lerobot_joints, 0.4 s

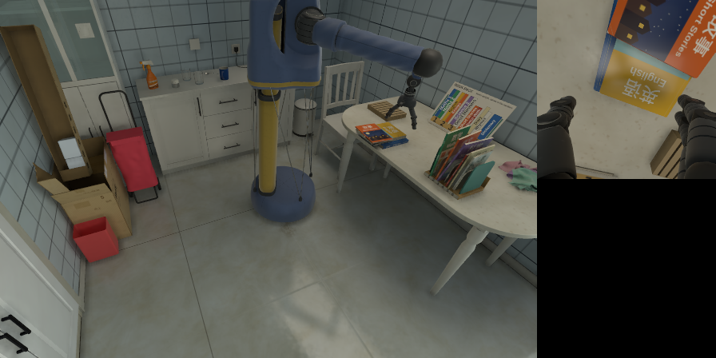R joints 84 34 -105 103 -71 -11 28, 722 -132 873, 3 3 -100, -65 76 0, 152, tips 0 -95 175, 15 94 176, -15 95 176. Torso joints 816. Base. Camera -90 -1807 1754, -2 77 -64, 100 3 1
{"j1.pos": 83.8, "j2.pos": 33.8, "j3.pos": -104.7, "j4.pos": 102.8, "j5.pos": -71.2, "j6.pos": -10.5, "j7.pos": 27.6, "grip.pos": 100, "thumb_x.pos": 0.0, "thumb_y.pos": -94.7, "thumb_z.pos": 175.2, "index_x.pos": 15.2, "index_y.pos": 93.7, "index_z.pos": 176.4, "middle_x.pos": -15.2, "middle_y.pos": 94.9, "middle_z.pos": 176.0, "t1.pos": 816.4, "forward.pos": 0.0, "left.pos": 0.0, "turn_left.pos": 0.0}

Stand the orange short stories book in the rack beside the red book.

{"j1.pos": 85.5, "j2.pos": 36.2, "j3.pos": -107.2, "j4.pos": 108.0, "j5.pos": -70.6, "j6.pos": -10.4, "j7.pos": 12.8, "grip.pos": 100, "thumb_x.pos": 0.0, "thumb_y.pos": -96.6, "thumb_z.pos": 173.4, "index_x.pos": 15.2, "index_y.pos": 95.1, "index_z.pos": 176.0, "middle_x.pos": -15.2, "middle_y.pos": 95.5, "middle_z.pos": 175.9, "t1.pos": 816.4, "forward.pos": 0.0, "left.pos": 0.0, "turn_left.pos": 0.0}
